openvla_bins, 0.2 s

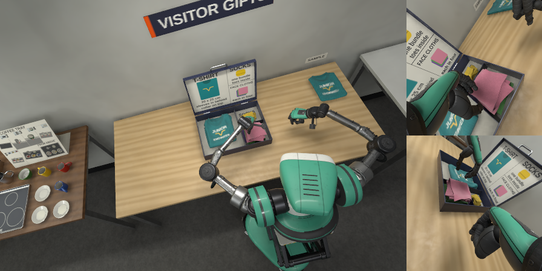R 560 -78 1454, 8 43 90, -89 -37 25, 0, tips 21 44 80, 17 48 124, 6 43 74, -10 40 66, -22 39 60. L 296 -39 1472, 13 57 82, -31 80 -51, 34, tips 15 -22 125, 21 -71 126, 4 -71 125, -12 -71 122, -28 -74 109. Base. Camera 2270, -16 -46 -87

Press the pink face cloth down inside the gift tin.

128 128 128 128 128 128 0 128 128 128 128 128 128 128 128 128 128 128 128 128 128 128 123 133 126 133 133 136 91 128 128 128 128 128 128 128 128 128 128 128 128 128 128 128 128 128 128
